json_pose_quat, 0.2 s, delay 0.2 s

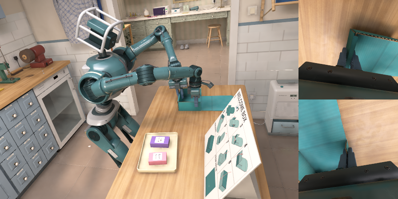R 558 -36 925, 0 0 -100, 1 -100 0, 2. L 452 76 915, 8 0 -100, 100 0 8, 12. Base. Camera 658 -1138 1607, -29 83 -49, 96 25 -15
{"right": {"position": [0.558, -0.036, 0.925], "rotation": [0.001, 1.000, 0.007, -0.002], "gripper": 0.002}, "left": {"position": [0.452, 0.076, 0.915], "rotation": [0.030, 0.705, 0.708, 0.030], "gripper": 0.012}, "base": [0.000, 0.000, 0.000]}

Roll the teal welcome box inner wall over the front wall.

{"right": {"position": [0.558, -0.034, 0.924], "rotation": [-0.003, 1.000, 0.004, -0.002], "gripper": 0.000}, "left": {"position": [0.453, 0.077, 0.915], "rotation": [0.011, 0.708, 0.706, 0.009], "gripper": 0.006}}
